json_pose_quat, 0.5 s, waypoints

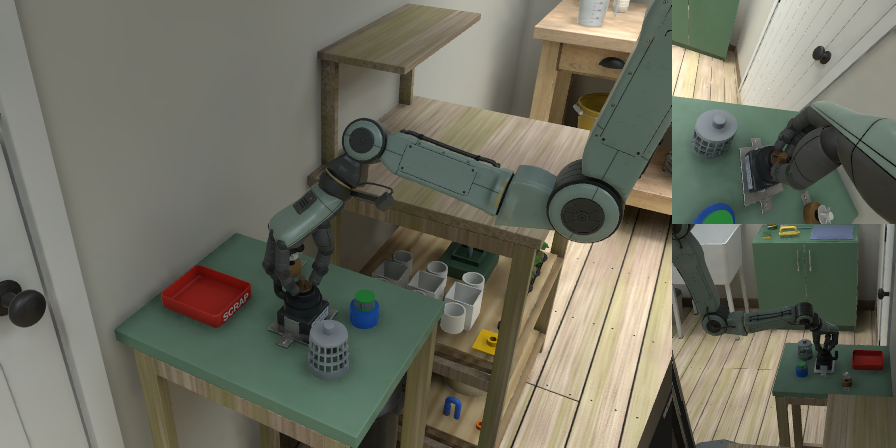R 581 0 94, 0 0 -100, 83 56 0, 22, tips 19 34 149, 31 75 150, 8 76 150, -13 49 73. Camera 328 860 772, 19 -82 -53, -97 -23 1
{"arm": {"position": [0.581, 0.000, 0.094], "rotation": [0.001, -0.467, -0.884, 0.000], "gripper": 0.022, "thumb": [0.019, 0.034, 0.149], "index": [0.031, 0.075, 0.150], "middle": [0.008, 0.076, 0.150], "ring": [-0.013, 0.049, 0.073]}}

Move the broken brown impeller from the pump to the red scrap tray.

{"arm": {"position": [0.591, -0.001, 0.149], "rotation": [0.011, -0.498, -0.867, -0.022], "gripper": 0.006, "thumb": [0.020, 0.049, 0.145], "index": [0.029, 0.064, 0.147], "middle": [0.008, 0.070, 0.148], "ring": [-0.013, 0.051, 0.070]}}
